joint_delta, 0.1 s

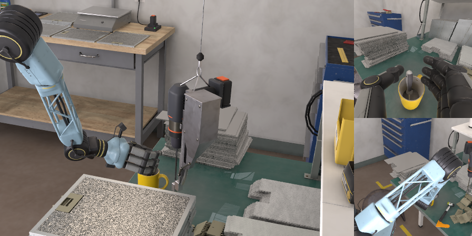R joints -37 59 30 120 -22 -57 67, 327 725 157, 10 94 -32, 99 -11 0, 45, tips 0 -35 176, 30 33 178, 0 33 178, -30 34 178. Torso joints 546. Camera 1659 65 977, -79 45 -41, 48 88 4

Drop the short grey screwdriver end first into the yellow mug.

R514461513525508513506515t500492500i500508500m500507500r500507500
